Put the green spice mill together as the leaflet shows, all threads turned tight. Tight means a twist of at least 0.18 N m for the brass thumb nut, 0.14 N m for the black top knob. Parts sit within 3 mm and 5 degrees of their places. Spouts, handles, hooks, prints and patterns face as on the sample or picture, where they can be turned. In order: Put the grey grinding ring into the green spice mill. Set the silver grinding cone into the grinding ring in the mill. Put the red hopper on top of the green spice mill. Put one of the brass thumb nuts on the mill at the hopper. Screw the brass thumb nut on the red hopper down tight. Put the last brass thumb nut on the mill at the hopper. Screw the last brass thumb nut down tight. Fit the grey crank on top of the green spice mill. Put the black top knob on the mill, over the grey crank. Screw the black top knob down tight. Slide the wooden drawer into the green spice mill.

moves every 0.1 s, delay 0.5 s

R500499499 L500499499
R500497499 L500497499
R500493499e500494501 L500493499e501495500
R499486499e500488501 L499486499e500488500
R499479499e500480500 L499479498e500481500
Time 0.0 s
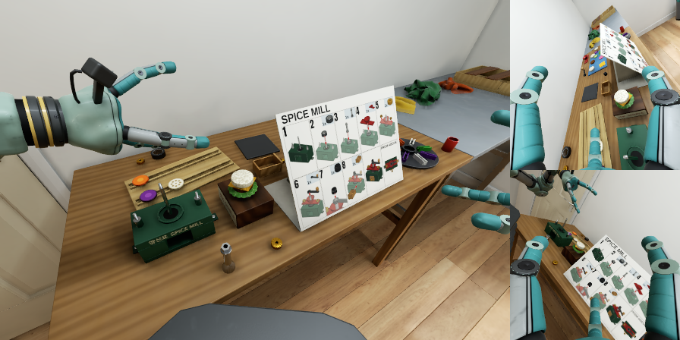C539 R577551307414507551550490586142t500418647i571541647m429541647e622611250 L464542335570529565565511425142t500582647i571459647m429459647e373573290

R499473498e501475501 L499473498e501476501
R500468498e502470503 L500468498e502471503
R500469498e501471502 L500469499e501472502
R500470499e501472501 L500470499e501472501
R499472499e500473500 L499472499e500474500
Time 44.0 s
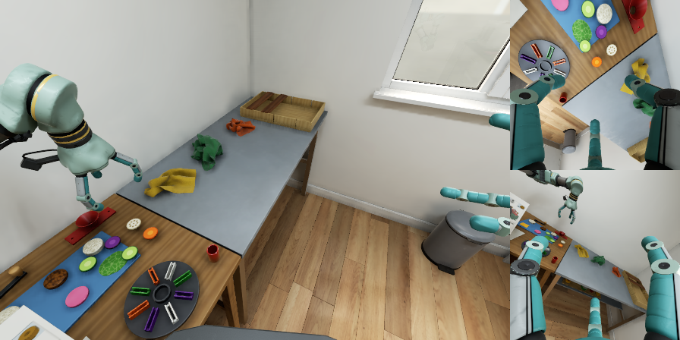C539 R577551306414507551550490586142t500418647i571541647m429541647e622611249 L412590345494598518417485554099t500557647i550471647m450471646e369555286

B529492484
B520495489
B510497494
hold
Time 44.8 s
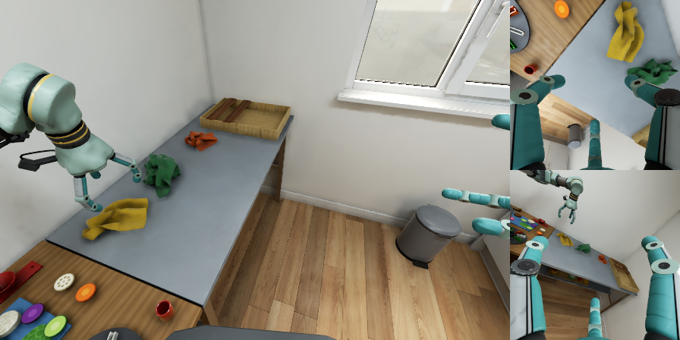C539 R577552305414507550550491586142t500418647i571541647m429541647e621611247 L411590343494598518417485554099t500557647i550471647m450471646e368555284

hold
hold
hold
hold
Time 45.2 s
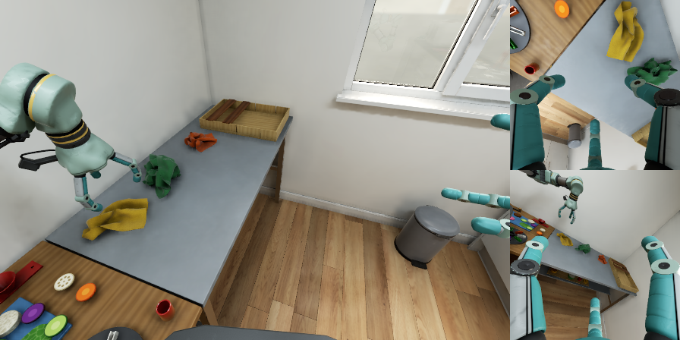C539 R577551306414507551550490586142t500418647i571541647m429541647e622612250 L412590345494598518417485554099t500557647i550471647m450471646e369555287

hold
hold
L499499501
L492502511502499501500
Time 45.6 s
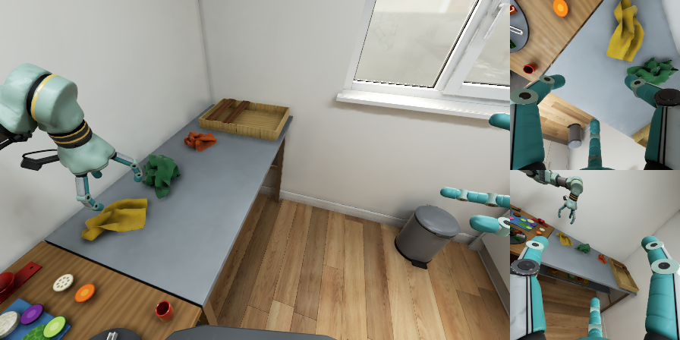C539 R577552306414507551550490586142t500418647i571541647m429541647e622611249 L412590344494598518417485554099t500557647i550471647m450471646e368555286

L482504523505499501500
L469508536510498503500
L459511543514497505500
L451514548517496507500
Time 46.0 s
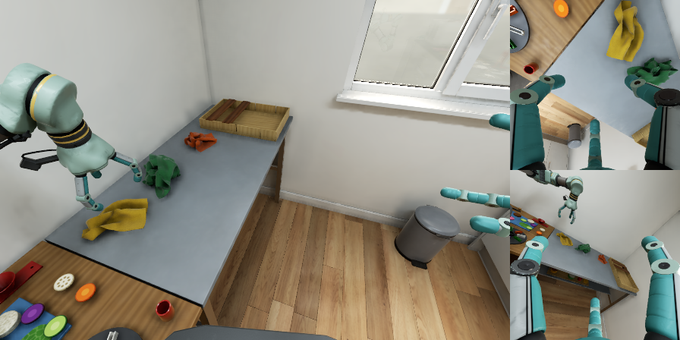C539 R577552307414507551550490586142t500418647i571541647m429541647e622611249 L412590345494598518417485554099t500557647i550471647m450471646e369555286

L446515548518495508500
L440517542514494507500
L435519534509494506500
L430522526504493504500
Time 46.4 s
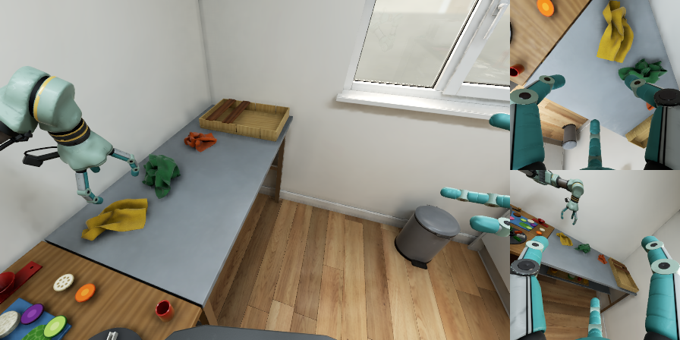C539 R577552307414507551550490586142t500418647i571541647m429541647e622611249 L405592353492597525417480552099t500557647i550471647m450471646e368557286

L428523518502493503500
L429525500501491502500
L433527481501491502500
L437529465501490502500
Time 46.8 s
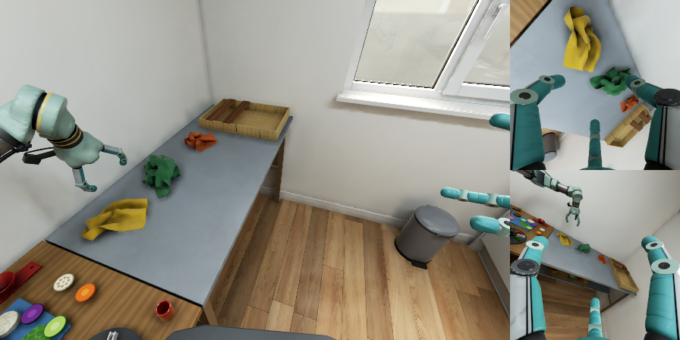C539 R577552306414507551550490586142t500418647i571541647m429541647e622611249 L383598371482589541416464541099t500557647i550471647m450471646e367563284

L442530457501490502500
L449532450500489502500
L458534445500488502500
L467536440501488502500
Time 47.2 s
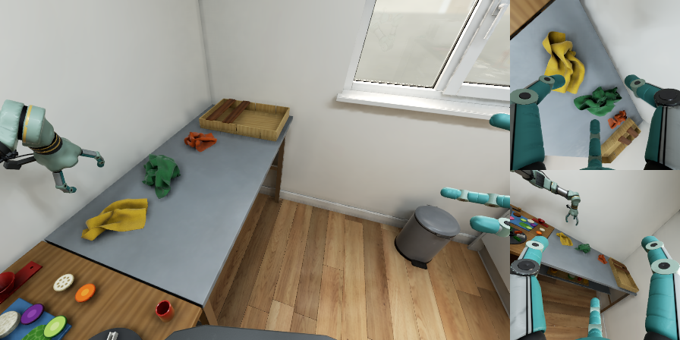C539 R577552306414507551550490586142t500418647i571541647m429541647e622611249 L359608374475588540414461533099t500557647i550471647m450471646e366565280

L472536437501488502500
L471536438501488502500
L467536441500488501500
L468535442494488493500
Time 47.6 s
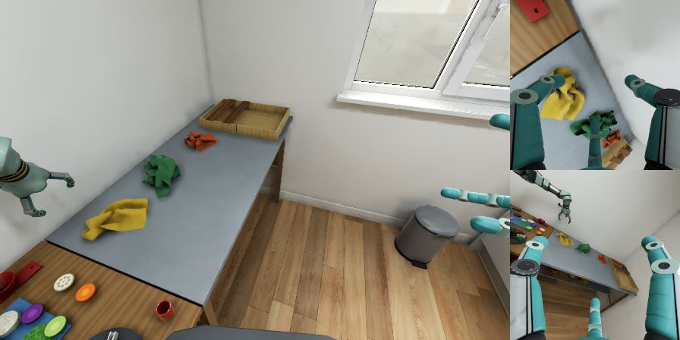C539 R577551306414507551550490586142t500418647i571541647m429541647e622611249 L340619358468588537411459521099t500557647i550471647m450471646e359566266

L473533442487489483500
L476527448481490475500
L479521457480492473500
L486522473484494476500
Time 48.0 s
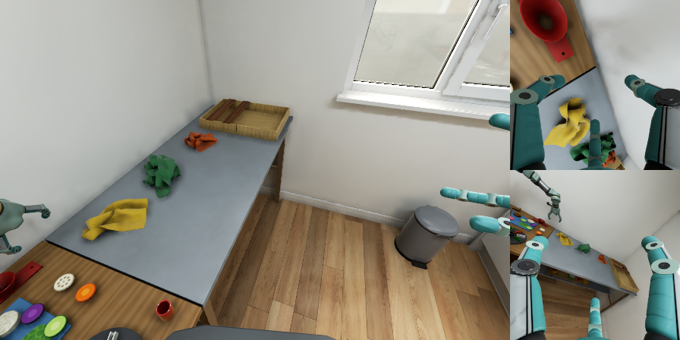C539 R577551307414507551550490586142t500418647i571541647m429541647e622611250 L329632337461586533410457508099t500557647i550471647m450471646e355559251

L492526486490496482500
L497522495494498490500
L499511497497499496500
hold
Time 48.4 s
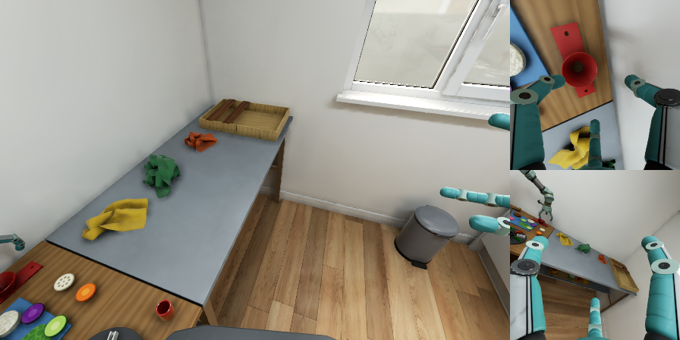C539 R577552307414507551550490586142t500418647i571541647m429541647e622611250 L320643319480597512402479502099t500557647i550471647m450471646e355559250

hold
hold
hold
hold
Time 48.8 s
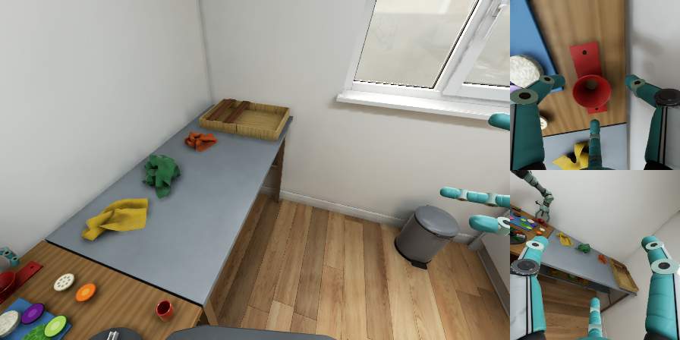C539 R577551307414507551550490586142t500418647i571541647m429541647e623611249 L318651315496600501400496499099t500557647i550471647m450471646e358569258

L501499500
hold
L502498500
hold
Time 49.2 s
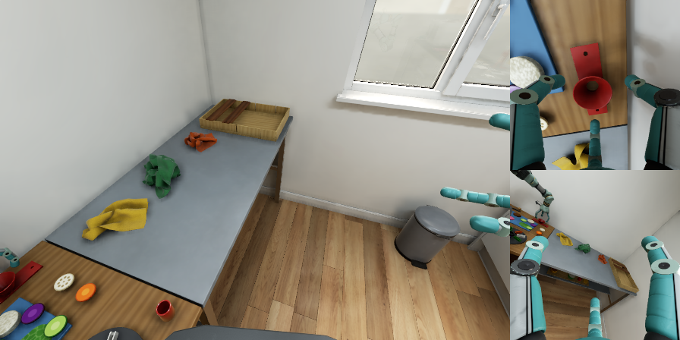C539 R577552307414507551550490586142t500418647i571541647m429541647e622611250 L318651315496600501400496499099t500557647i550471647m450471646e357568258

hold
hold
L503507500t500495500i497502500m504502500
L505516502t500494500i496503500m505503500
L506524502
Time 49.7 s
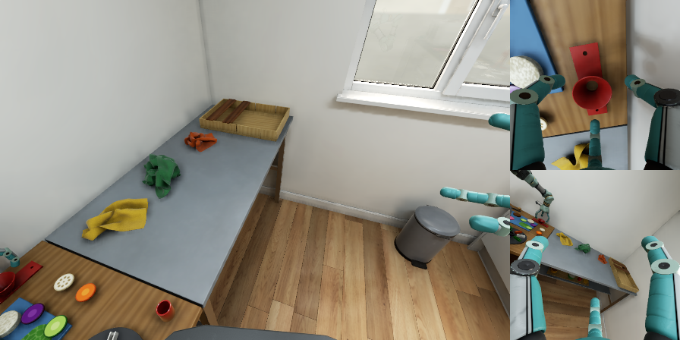C539 R577552307414507551550490586142t500418647i571541647m429541647e622611250 L318651315496600501400496499099t500557647i550471647m450471646e357569258

L504524501i496502500m505503500
L502520499i496502500m505503500
L501515499t500497500i496502500
L501508499t500496500i496502500m504503500
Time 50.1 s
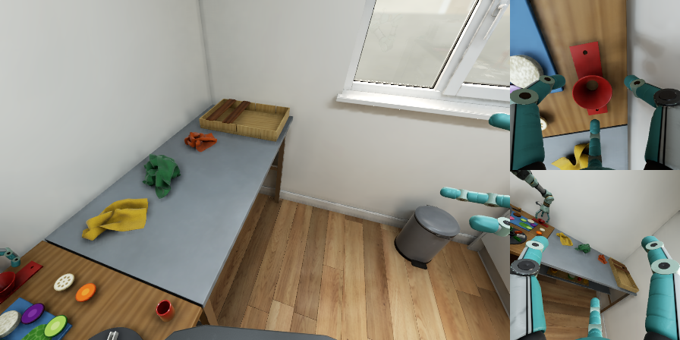C539 R577552307414507551550490586142t500418647i571541647m429541647e622611250 L319653315496600501400496499093t500554647i548473647m453473646e358570259

Lt500495500i496502500m504503500
Lt500495500i496502500m504503501
Lt500495500i496502500m504502500
Lt500495500i496503500m504502500
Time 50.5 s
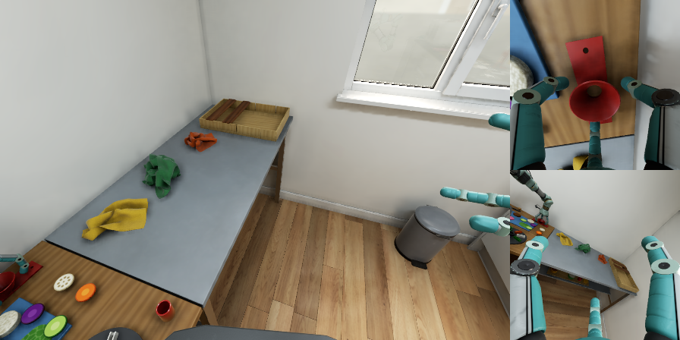C539 R577552307414507551550490586142t500418647i571541647m429541647e622611250 L320661316496600501400496499084t500551647i543475647m458476646e359575262

L500500498t500495500i496503500m504502500
Lt500495500i496503500m504502500
Lt500495500i495502500
Lt500495500i495502500m504502500
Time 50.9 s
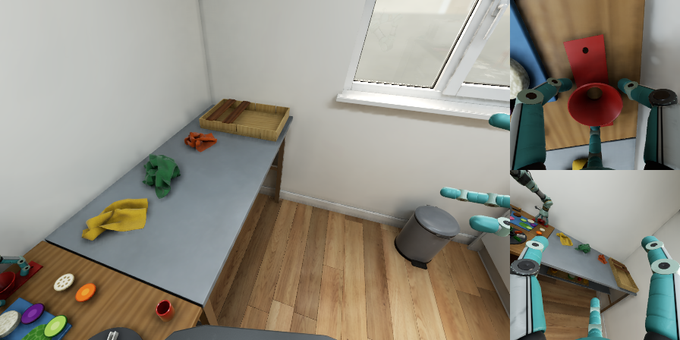C539 R577552307414507551550490586142t500418647i571541647m429541647e622611250 L320662316496600502400496499074t500545647i539477647m461478646e359575262

Lt500495500i495502500m504502500
Lt500495500i495503500
Lt500499500i499501500m501501501
Lt500495499i493505498m506504499
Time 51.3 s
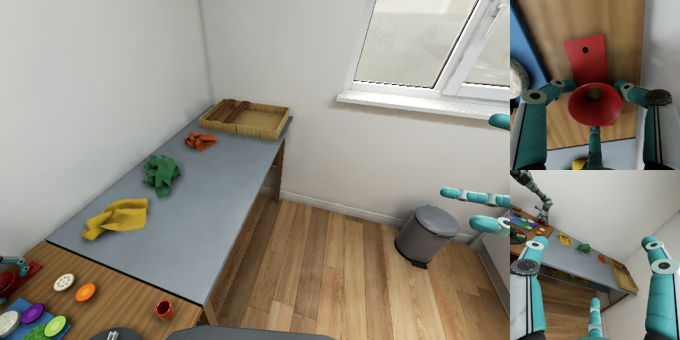C539 R577552307414507551550490586142t500418647i571541647m429541647e622611250 L320662316496600502400496499065t500539647i535480647m463479646e360575262

Lt500491497i487509495m512507497
Lt500488496i484511494m515509496
Li486510495
Lt500489498i486511495m509505498
hold
